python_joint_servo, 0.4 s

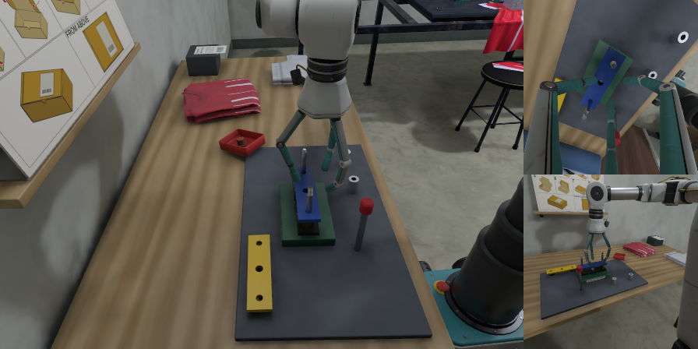R joints 96 29 -96 98 -89 85 74, 494 -22 111, 0 0 -100, -100 10 0, 57, tips 0 -38 200, 29 17 199, -28 17 199. Torso joints 314. Camera 625 473 542, -4 -77 -64, -100 8 -4
arm.servo_j([1.677, 0.513, -1.672, 1.706, -1.548, 1.482, 1.287])
arm.gripper.move(0.057)
arm.move_thumb(0.000, -0.038, 0.200)
arm.move_index(0.029, 0.017, 0.199)
arm.move_middle(-0.028, 0.017, 0.199)
torso.move(0.314)

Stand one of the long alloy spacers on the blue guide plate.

arm.servo_j([1.681, 0.684, -1.700, 2.015, -1.582, 1.464, 1.426])
arm.gripper.move(0.036)
arm.move_thumb(0.000, -0.024, 0.200)
arm.move_index(0.020, 0.012, 0.200)
arm.move_middle(-0.021, 0.012, 0.199)
